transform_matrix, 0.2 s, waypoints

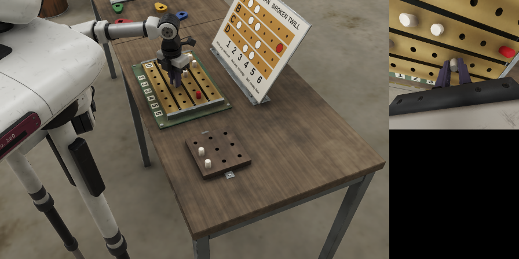R 659 -43 912, 1 0 -100, -15 -99 0, 17. Base. Camera -183 -671 1722, 58 39 -71, 51 -86 -5
matrix: 0.989 -0.147 0.006 0.659 -0.147 -0.989 0.000 -0.043 0.006 -0.001 -1.000 0.912; gripper: 0.017
base: 0.000 0.000 0.000

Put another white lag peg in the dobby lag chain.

matrix: 0.989 -0.148 -0.003 0.659 -0.148 -0.989 0.003 -0.043 -0.003 -0.002 -1.000 0.904; gripper: 0.000
